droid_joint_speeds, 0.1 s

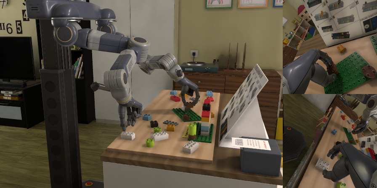R joints -14 75 107 94 -66 -111 -167, 369 -298 70, 0 1 -100, 12 99 1, 43, tips 16 18 124, 24 76 125, 6 76 125, -10 40 66, -21 39 60. L joints 14 51 -70 78 11 -91 78, 567 75 73, -1 1 -100, -89 -45 1, 27, tips 15 -25 124, 24 -67 125, 7 -66 125, -10 -42 56, -22 -41 51. Torso joints 602. Base. Camera 716 -1287 456, -27 93 -24, 96 28 -1

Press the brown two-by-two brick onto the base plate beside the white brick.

[0.00, 0.00, 0.00, 0.00, 0.00, 0.00, 0.00, 0.55, 0.000, 0.000, 0.000, 0.000, 0.000, 0.000, 0.000, 0.000, 0.000, 0.000, 0.000, 0.000, 0.000, 0.000, 0.000, 0.00, 0.00, 0.00, 0.00, 0.00, 0.00, 0.00, 0.88, 0.000, 0.000, 0.000, 0.000, 0.000, 0.000, 0.000, 0.000, 0.000, 0.000, 0.000, 0.000, 0.000, 0.000, 0.000, 0.000, 0.000, 0.000, 0.00]
